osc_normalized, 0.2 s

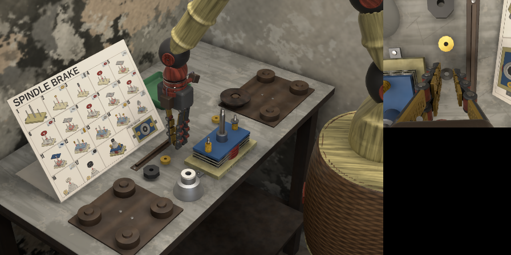R 576 -88 57, 0 0 -100, 91 -42 0, 21. Base. Camera 223 1225 1072, 19 -79 -58, -97 -22 -1

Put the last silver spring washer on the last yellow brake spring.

[-0.072, 0.025, 0.190, 0.000, 0.000, 0.000, 0.77, 0.000, 0.000, 0.000]
